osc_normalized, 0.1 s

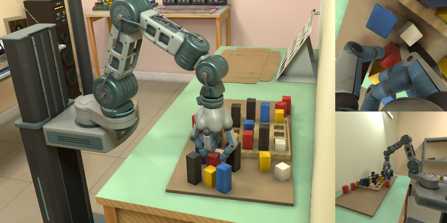R 549 -154 930, 0 0 -100, 99 -13 0, 37, tips 0 -28 158, -16 0 128, 0 28 158, 22 0 96. Base. Camera 803 -1115 1536, -34 84 -42, 94 35 -7

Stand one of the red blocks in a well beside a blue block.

[0.000, 0.000, 0.000, 0.000, 0.000, 0.000, 0.66, 0.000, 0.000, 0.000, 0.000, 0.000, 0.000, 0.000, -0.009, 0.001, 0.000, 0.000, 0.000, 0.000, 0.000, 0.000]
